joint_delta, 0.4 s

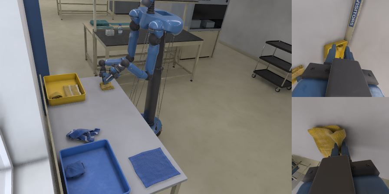R joints 3 -1 92 19 -93 -9, 418 -160 850, -3 33 -94, 10 -94 -33, 12. L joints 8 -2 132 7 -80 84, 536 257 1127, 76 -1 -64, 64 0 76, 30. Torso joints 796. Base. Camera 1051 1846 2045, -43 -73 -54, -89 44 11

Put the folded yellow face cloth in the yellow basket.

R524501561568423506495 B500500500
